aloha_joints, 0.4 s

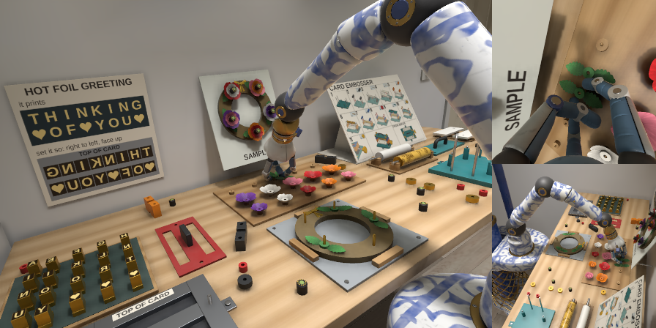R joints -2 32 1 92 -18 27 -152, 680 -1 30, 49 -10 -87, -85 17 -50, 35, tips 0 29 102, 20 12 147, -21 12 147. Torso joints 428. Base. Camera 6 460 344, 83 -45 -32, -50 -86 -9
[-0.036, 0.566, 0.020, 1.612, -0.311, 0.473, -2.652, 0.24, 0.000, 0.029, 0.102, 0.020, 0.012, 0.147, -0.021, 0.012, 0.147, 0.428, 0.000, 0.000, 0.000]

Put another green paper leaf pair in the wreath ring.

[-0.036, 0.567, 0.020, 1.612, -0.312, 0.472, -2.651, 0.19, 0.000, 0.029, 0.102, 0.015, 0.008, 0.147, -0.015, 0.009, 0.146, 0.428, 0.000, 0.000, 0.000]
